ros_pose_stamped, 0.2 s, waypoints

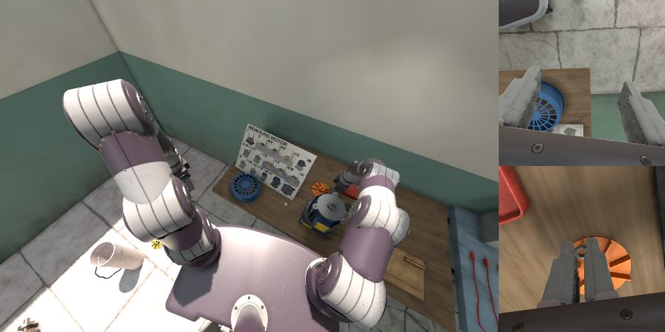R 545 -335 66, 1 0 -100, -91 41 -1, 12. L 269 377 297, 0 0 -100, 47 88 0, 80. Base. Camera 12 19 914, 55 16 -82, 27 -96 0
right_pose: {position: {x: 0.5449, y: -0.3347, z: 0.0663}, orientation: {x: -0.542, y: 0.840, z: -0.003, w: 0.003}}
right_gripper: {position: 0.0118}
left_pose: {position: {x: 0.2694, y: 0.3775, z: 0.2975}, orientation: {x: 0.243, y: 0.970, z: 0.001, w: 0.002}}
left_gripper: {position: 0.0800}
base: {forward: 0.0000, left: 0.0000, turn_left: 0.000}

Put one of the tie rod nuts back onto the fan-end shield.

right_pose: {position: {x: 0.5700, y: -0.2974, z: 0.1088}, orientation: {x: -0.679, y: 0.734, z: -0.002, w: 0.002}}
right_gripper: {position: 0.0000}
left_pose: {position: {x: 0.2696, y: 0.3777, z: 0.2974}, orientation: {x: 0.243, y: 0.970, z: 0.001, w: 0.002}}
